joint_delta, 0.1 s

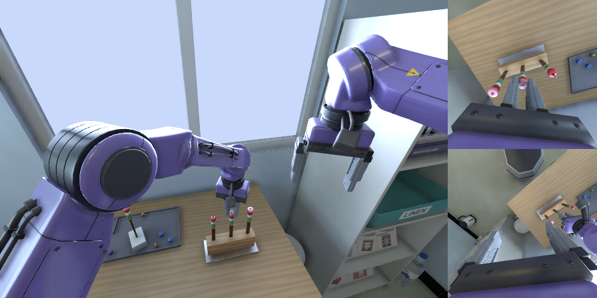R joints 140 24 69 80 90 125 -172, 478 -100 448, 0 0 -100, 0 100 0, 94. L joints 139 -8 16 82 12 -67 36, 558 99 205, 0 0 -100, 4 100 0, 19. Torso joints 719. Base. Camera 138 22 699, 83 21 -51, 24 -97 0

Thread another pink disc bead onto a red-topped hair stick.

L500500500500500500500511 B500500500
